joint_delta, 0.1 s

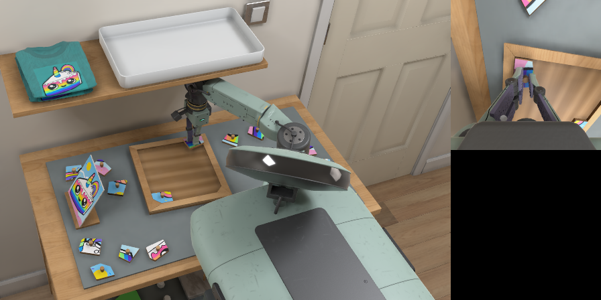R joints 50 105 -92 82 -75 91 -62, 799 -86 63, 0 0 -100, -100 -7 0, 9. Torso joints 582. Base. Camera -504 512 1463, 62 -34 -71, -40 -91 9

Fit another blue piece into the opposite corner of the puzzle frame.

R498500499498500500505497
